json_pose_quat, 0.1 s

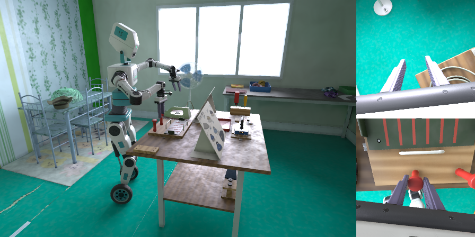R 379 -234 106, 0 0 -100, -46 -89 0, 38. L 530 400 196, 24 37 -90, 82 -57 -1, 52. Base. Camera 479 -2008 679, 2 95 -32, 100 -2 0
{"right": {"position": [0.379, -0.234, 0.106], "rotation": [0.000, 0.971, -0.239, -0.002], "gripper": 0.038}, "left": {"position": [0.530, 0.400, 0.196], "rotation": [0.111, -0.863, -0.451, -0.199], "gripper": 0.052}, "base": [0.000, 0.000, 0.000]}

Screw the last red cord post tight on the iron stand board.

{"right": {"rotation": [0.000, 0.968, -0.251, -0.003], "gripper": 0.065}, "left": {"position": [0.530, 0.401, 0.196]}}
